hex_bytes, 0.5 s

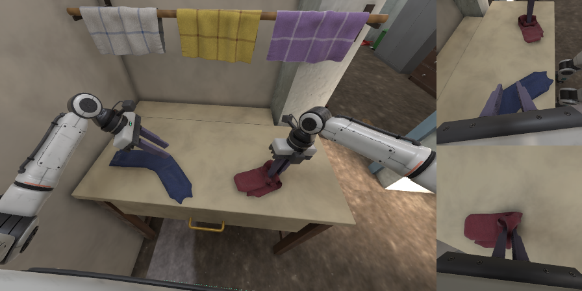R 208 532 328, -17 99 -1, 98 17 10, 13. L -196 460 383, 55 83 14, 24 0 -97, 38. Base. Head 6 49. Camera 1340, 0 75 66, 100 0 0

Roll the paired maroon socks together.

7F77C17A465E7F1781F2D800800800800800800B3B800800800800800
